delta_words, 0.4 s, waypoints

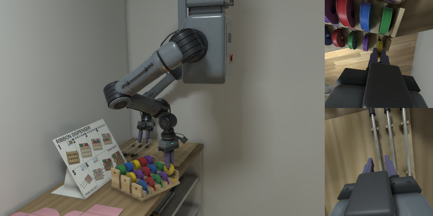R -138 605 1956, -16 88 -44, -94 0 35, 34. L 17 571 1469, 0 100 0, 71 0 71, 12. Base. Camera 677, -1 20 98, 100 3 0

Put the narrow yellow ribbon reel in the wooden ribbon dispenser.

R down 3 tipaway 0 L left 1 down 2 tipaway 1 close 12 B500500500
